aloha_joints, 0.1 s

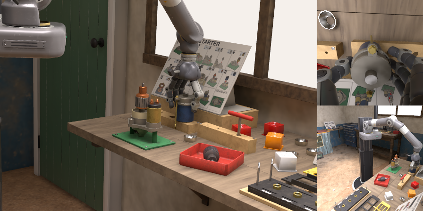R joints -25 72 17 63 -38 56 -90, 628 389 902, 0 0 -100, -52 86 0, 75, tips 0 -48 176, 30 49 178, 0 50 178, -30 49 178. Torso joints 946. Base. Camera 200 -1597 1382, 15 96 -23, 99 -15 5
[-0.437, 1.255, 0.305, 1.107, -0.656, 0.972, -1.562, 0.49, 0.000, -0.048, 0.176, 0.030, 0.049, 0.178, 0.000, 0.050, 0.178, -0.030, 0.049, 0.178, 0.946, 0.000, 0.000, 0.000]

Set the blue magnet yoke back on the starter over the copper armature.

[-0.437, 1.253, 0.305, 1.111, -0.655, 0.969, -1.560, 0.49, 0.000, -0.049, 0.176, 0.030, 0.045, 0.178, 0.000, 0.046, 0.178, -0.030, 0.045, 0.178, 0.946, 0.000, 0.000, 0.000]
